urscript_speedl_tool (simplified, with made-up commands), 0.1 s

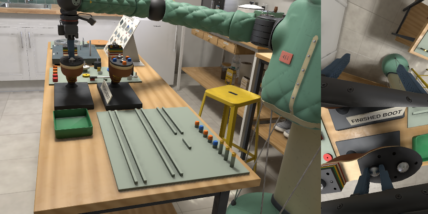R -336 310 1225, 0 100 0, 36 0 -93, 22. L 414 149 462, 0 100 0, -45 0 89, 110. Base. Camera 1306, 3 39 92, 100 -7 0

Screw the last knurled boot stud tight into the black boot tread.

right: speedl(in_tool([-0.003, -0.002, 0.000, 0.01, 0.00, 0.73]), a=5)
right: rq_move(224)
left: speedl(in_tool([0.000, 0.000, 0.000, 0.00, 0.00, 0.00]), a=5)
left: rq_move(0)
set_base([0.000, 0.000, 0.00])
